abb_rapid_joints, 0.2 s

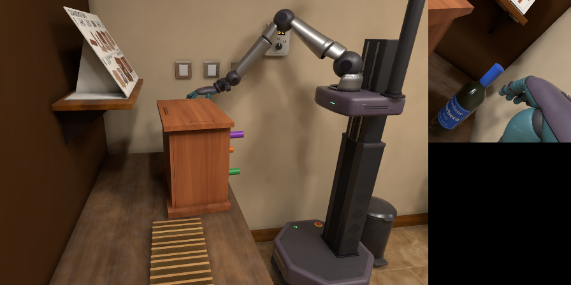R joints 41 59 17 84 -43 -20 11, 689 -257 277, 37 -8 -93, 93 -4 37, 95, tips 15 -8 124, 21 102 125, 4 102 125, -12 102 122, -28 102 104. Torso joints 844. Base. Camera 843 1122 631, -16 -92 -37, -99 17 2
MoveAbsJ [40.9,59.4,16.9,84.5,-43.3,-20.4,11.2], vmax, fine, tool0;
g_MoveTo 95.2;
Set_thumb [14.7,-8.3,124.2];
Set_index [21.4,101.9,125.4];
Set_middle [3.8,101.9,125.2];
Set_ring [-12.3,102.4,121.7];
Set_little [-27.7,101.6,103.8];
Set_torso [844.4];
Set_base [0.0,0.0,0.0];

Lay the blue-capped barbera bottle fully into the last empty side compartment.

MoveAbsJ [37.9,59.9,16.0,80.2,-33.8,-14.2,15.4], vmax, fine, tool0;
g_MoveTo 94.9;
Set_thumb [14.8,-8.4,124.4];
Set_index [21.3,101.2,125.4];
Set_middle [3.8,101.4,125.2];
Set_ring [-12.2,101.9,121.7];
Set_little [-27.7,101.7,103.8];
Set_base [0.0,-0.1,0.0];
